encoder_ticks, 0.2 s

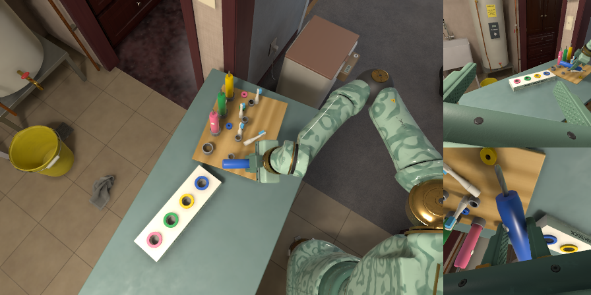R joints 75 77 -69 132 88 -102 76, 459 -361 964, 45 -18 -88, -12 96 -26, 26. L joints 15 62 24 136 -89 53 -42, 427 233 1209, 60 -79 -7, -78 -57 -28, 110. Torso joints 291. Base. Camera 487 -94 1781, 7 -35 -93, -99 -11 -3
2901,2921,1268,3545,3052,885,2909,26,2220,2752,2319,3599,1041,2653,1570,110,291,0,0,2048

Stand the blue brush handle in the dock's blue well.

2895,2918,1273,3552,3010,902,2805,0,2219,2751,2321,3599,1041,2654,1570,110,291,0,0,2048
